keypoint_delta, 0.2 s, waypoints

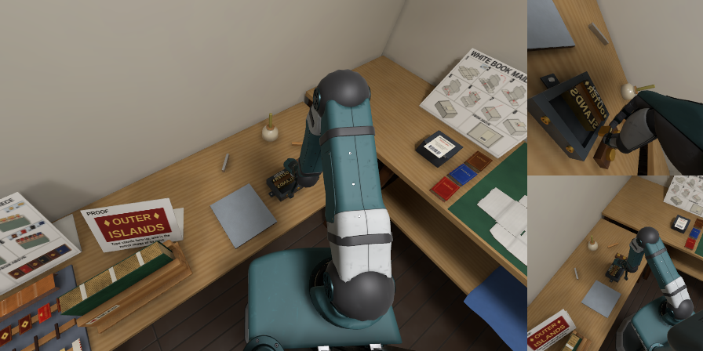R 140 839 539, 35 90 24, -56 0 83, 4, tips 15 34 124, 16 62 125, 7 44 65. Base. Head -2 58. Camera 923, 0 85 53, 100 0 0

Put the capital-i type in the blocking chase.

R500502501497500501503500494t501506498i501493498m500500500
